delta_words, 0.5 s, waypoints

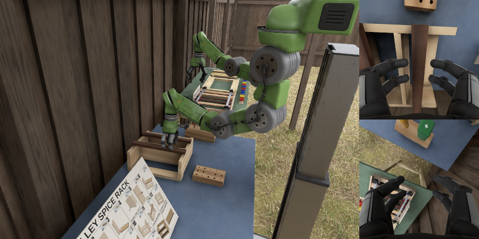R 117 445 1519, -4 100 4, -98 -4 -20, 60, tips 19 -38 146, 18 38 147, -18 38 146, -18 -38 147. L -32 648 1031, -3 100 -6, -25 -6 -97, 39, tips 18 28 130, 18 -27 130, -18 -28 130, -18 28 130. Base. Camera 790, 1 43 90, 100 -3 0

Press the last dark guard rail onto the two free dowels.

R right 0 close 1t500500500i500500500m500500500r500500500 L left 22 up 3 away 6 tipleft 3 close 23t500487500i500511500m500511500r500488500 B500500500
